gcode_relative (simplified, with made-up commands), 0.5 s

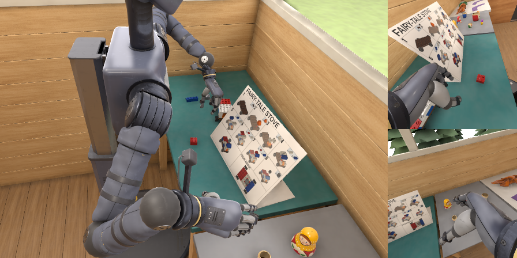R 259 -441 1143, 30 64 -71, 90 -43 0, 96, tips 15 -12 123, 21 106 124, 4 106 125, -13 107 122, -28 104 102. L 310 231 898, -29 -25 -93, -66 76 0, 31, tips 15 -15 124, 15 -78 126, 6 -44 75, -10 -40 67, -21 -39 60. Base. Camera 113 -822 1723, 10 74 -67, 99 -9 5

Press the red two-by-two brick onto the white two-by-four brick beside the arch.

T2 G91 G1 X-18.6 Y-37.0 Z-8.6 A-1.3 B1.5 C-20.6 S31.0
T2 M100 (middle) 0.0 0.0 -1.1
T2 M100 (ring) 0.0 0.0 -1.2
